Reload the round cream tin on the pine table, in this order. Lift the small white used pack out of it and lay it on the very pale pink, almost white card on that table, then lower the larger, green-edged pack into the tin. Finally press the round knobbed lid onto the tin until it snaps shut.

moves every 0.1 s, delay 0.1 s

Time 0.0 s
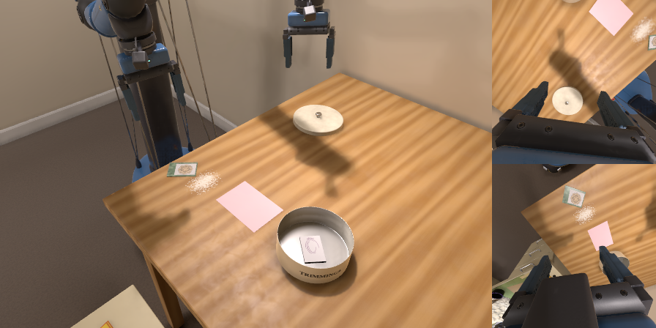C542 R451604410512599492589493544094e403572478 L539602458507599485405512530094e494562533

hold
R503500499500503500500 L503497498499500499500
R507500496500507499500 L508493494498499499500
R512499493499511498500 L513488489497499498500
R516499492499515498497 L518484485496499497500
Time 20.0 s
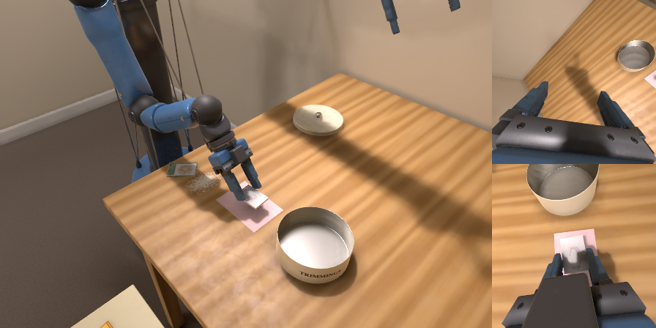C542 R500659399544580459432500427047e420643472 L586560418535581453411544510094e524555500

hold
hold
hold
R500508500500499500500
R500516500
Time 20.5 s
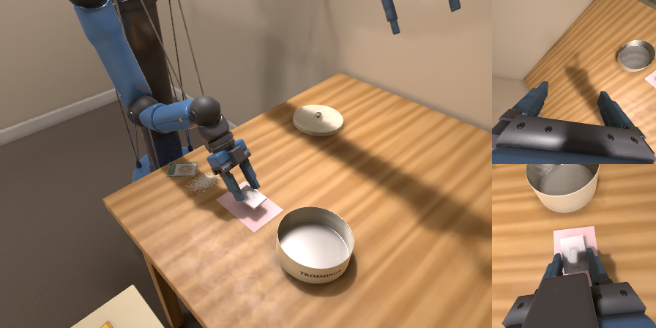C542 R499660399544580459432500427047e419644473 L586561418535581453411544510094e524555500

R500517500
R500512500500500500517
R500507501
R500503501
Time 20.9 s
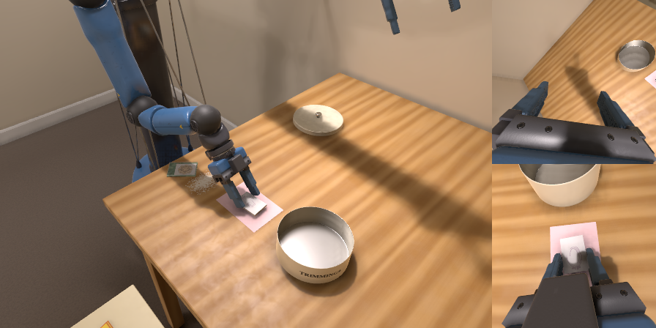C542 R499667399544580459432500426047e417645474 L586561418535581453411544510094e524555500

hold
hold
hold
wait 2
R499487500
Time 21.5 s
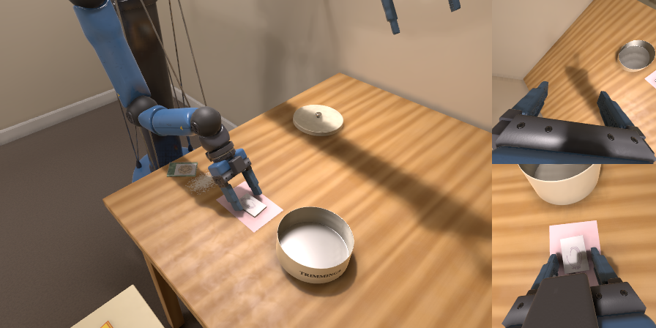C542 R499667400544580459432500426064e417645475 L586561418535581453411544510094e524555500

R496476502500498500503
R485478512501493501500
R472485522502487503506
R463492527502483503500
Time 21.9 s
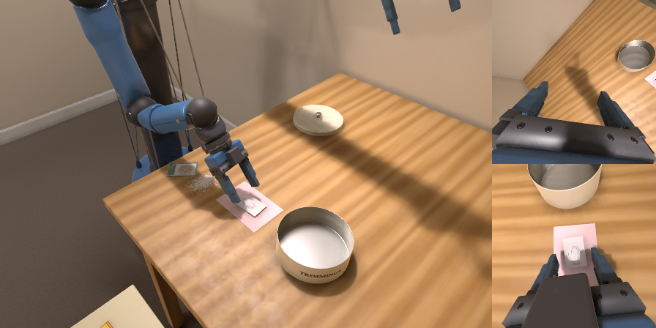C542 R497660402546580462436500423064e416645474 L586561418535581453411544510094e524555500

R461496529501482503509
R461499529501482502500
R461499529501481502503
R460499530501481501500
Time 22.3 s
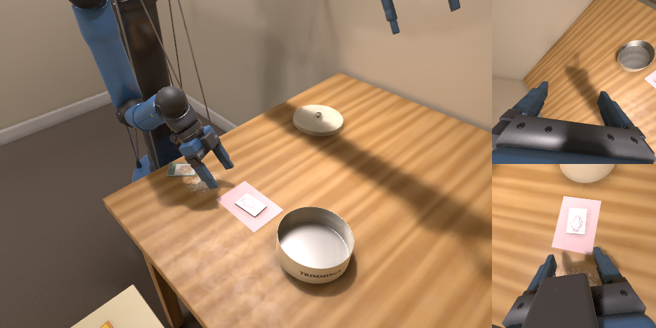C542 R480658414551583476458499409073e406649481 L586560418535581453411544510094e524555500

R461498530501481500500
R462498529501482499500
R464498527500483499504
R471499522500486499500
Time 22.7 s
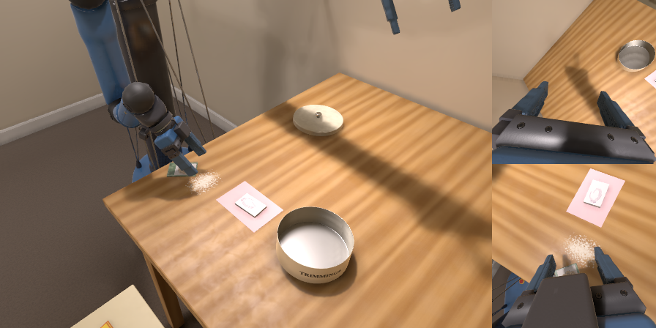C542 R463657427555583492486500401076e396652489 L586561418535581453411544510094e524555500

R480499515501491499500
R490500507501495499500
hold
R500500501
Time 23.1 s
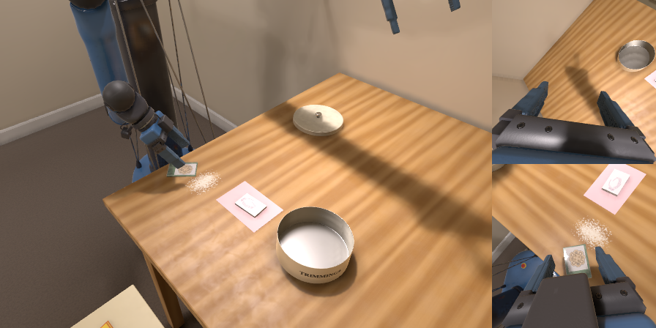C542 R453656434558582501501500400080e392653494 L586560418535581453411544510094e524555500

hold
R500501500
R500508500
R500515500
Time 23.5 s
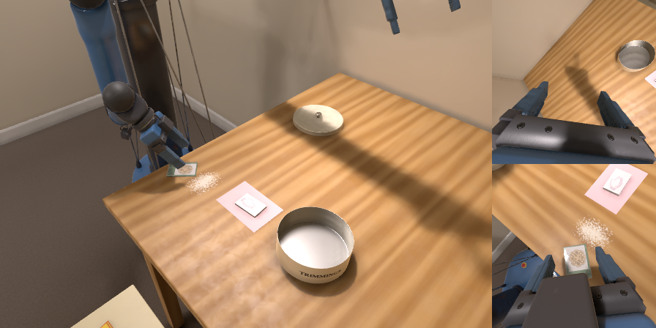C542 R453657434557582501501500400080e392653494 L586560418535581453411544510094e524555500

R500519500
R499520501
R499516501
R500510500499500500476
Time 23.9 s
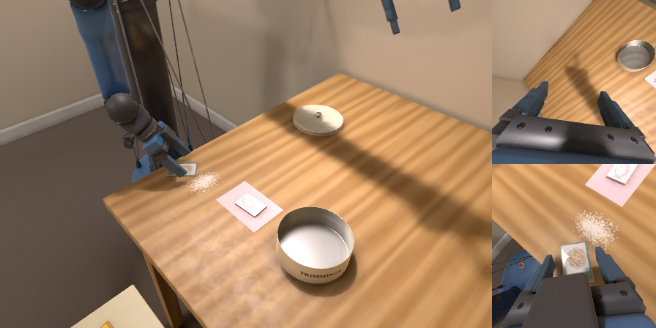C542 R453665434557582501501501400080e390653499 L586561418535581453411544510094e524555500

R500505500
R500502500
R500501500
hold
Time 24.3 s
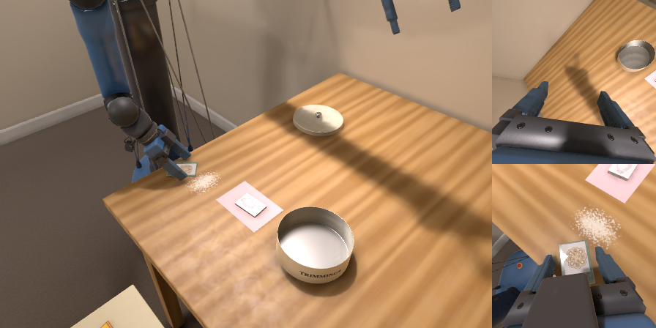C542 R453668434557582501501500400076e390653500 L586561418535581453411544510094e524555500

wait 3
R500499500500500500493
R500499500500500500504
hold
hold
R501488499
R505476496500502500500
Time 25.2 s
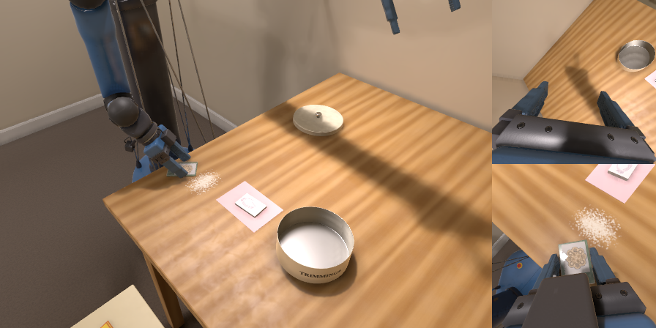C542 R453668434557582501501500400060e390653500 L586560418535581453411544510094e524555500

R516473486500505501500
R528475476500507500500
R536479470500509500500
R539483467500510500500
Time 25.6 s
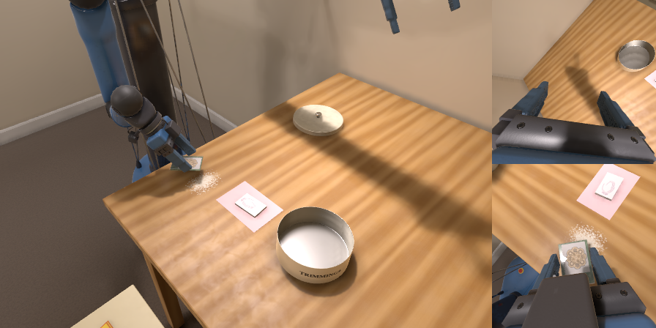C542 R460657428557582497495500400061e395652489 L586560418535581453411545510094e524555500

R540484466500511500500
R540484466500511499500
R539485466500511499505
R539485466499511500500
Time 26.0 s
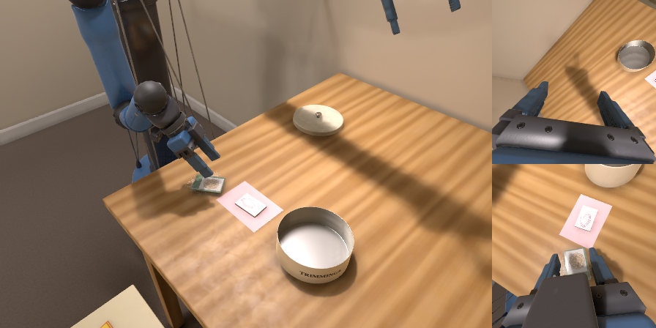C542 R478650413556582488479500402054e408647474 L586561418535581453411545510094e524555500

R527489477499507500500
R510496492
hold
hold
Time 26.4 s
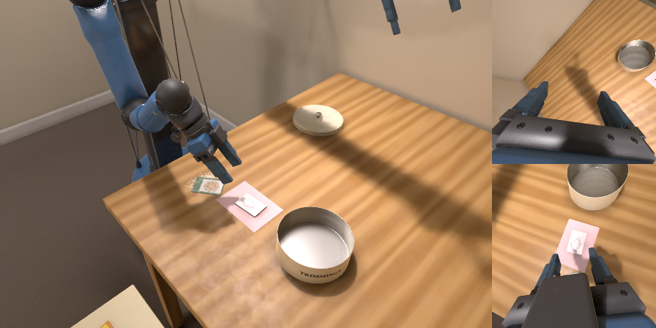C542 R490645403554582482469500405056e417642466 L586561418535581453411544510094e524555500

R491505507500498500507
R482513515500496500518
R474519522500494500500
R470521525500493499506
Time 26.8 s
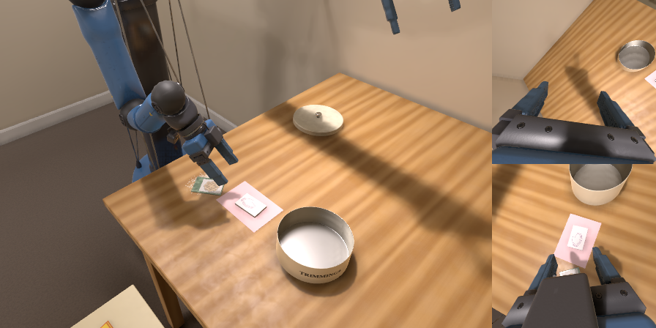C542 R486648407555582484472500404074e413644469 L586561418535581453411544510094e524555500

R474518522500494499500
R481513516500496500500
R490507508
R497502502500499500500
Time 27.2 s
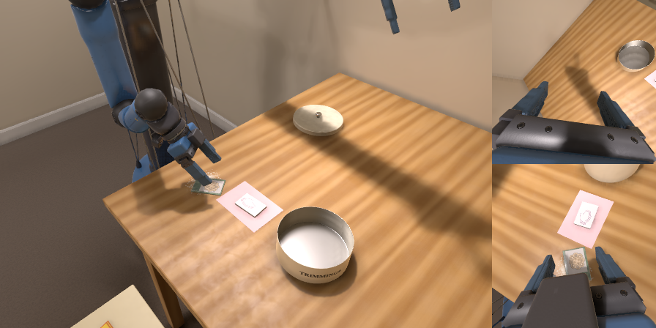C542 R475656416557582488480500402080e404650479 L585560418535581453411545510094e524555500

hold
hold
R500508500
R500516500500499501500
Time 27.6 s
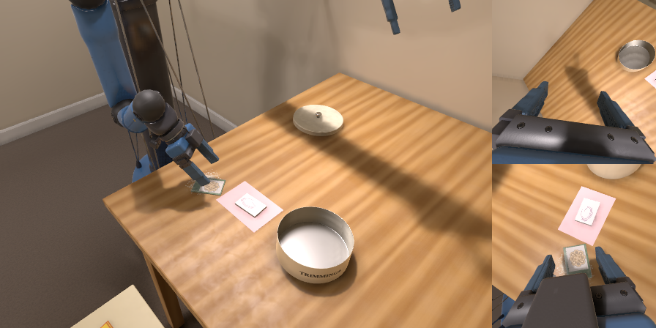C542 R474656416557582489481500402080e403650480 L586561418535581453411544510094e524555500

R500519500
R500519500500499500500
R500516500
R499511500500500500476
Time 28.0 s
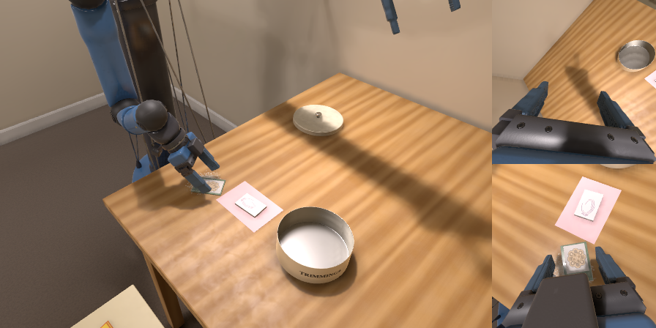C542 R474664416556582490482500402080e401651483 L586561418535581453411544510094e524555500

R499506501
R500502500
hold
R500500500
